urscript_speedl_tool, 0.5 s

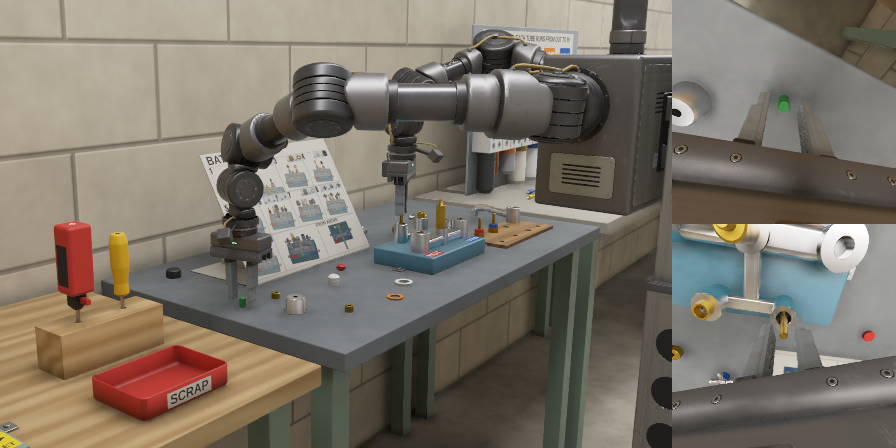R 156 364 1774, 0 100 0, -27 0 -96, 21. L -178 457 1411, 0 100 0, -90 0 44, 31. Base. Camera 1304, 0 22 98, 100 -1 0

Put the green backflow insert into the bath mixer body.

speedl(in_tool([0.000, 0.000, 0.000, 0.00, 0.00, 0.00]), a=5) # right
rq_move(206) # right
speedl(in_tool([0.000, 0.000, 0.003, 0.00, 0.00, 0.00]), a=5) # left
rq_move(238) # left
set_base([0.000, 0.000, 0.000])
